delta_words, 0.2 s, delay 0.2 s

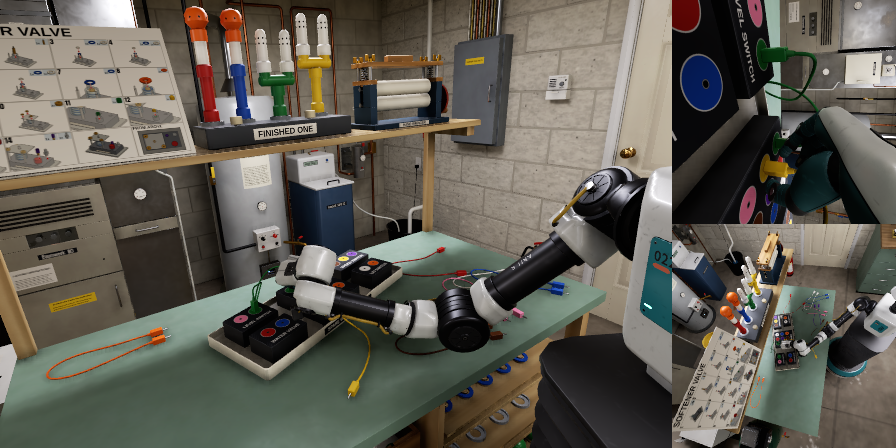R -116 469 872, 22 71 67, -92 -8 39, 16, tips 15 25 124, 15 69 125, 6 43 73, -10 40 66, -21 39 59. Base. Camera 547, -2 32 95, 100 6 0

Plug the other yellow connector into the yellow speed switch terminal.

R left 8 up 30 near 34 tipaway 0 close 1t500500500i500499500m500501501l500500500 B500500500
